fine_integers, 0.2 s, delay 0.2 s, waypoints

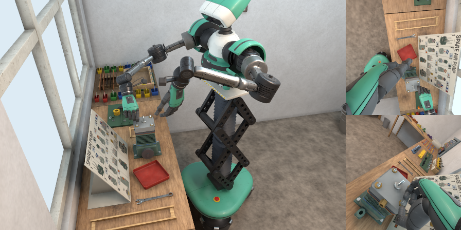R 545 26 191, 0 0 -100, 8 100 0, 9, tips 18 30 106, 18 65 108, 7 43 74, -10 40 64, -22 39 58. L 501 301 450, 32 -85 -42, 8 -41 91, 10, tips 69 -88 87, 29 -109 120, 5 -116 127, -18 -110 121, -41 -93 104. Base. Camera 838 1257 1057, -31 -77 -56, -91 40 -4
54502,2608,19144,-1188,-31359,30,914,1780,2968,10623,1800,6457,10774,663,4307,7378,-976,3976,6390,-2179,3928,5834,50103,30106,45039,19888,2928,2790,1002,6889,-8786,8687,2886,-10941,12003,542,-11634,12722,-1834,-10959,12137,-4149,-9301,10436,0,0,0

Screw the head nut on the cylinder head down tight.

54361,2762,19187,2392,-31314,-136,939,1775,2909,10626,1719,6487,10759,663,4311,7395,-977,3980,6521,-2161,3931,5841,50026,30146,44962,19802,2984,2792,966,6828,-8722,8693,2883,-10958,11998,540,-11652,12716,-1830,-10977,12131,-4135,-9259,10452,-47,-11,-6
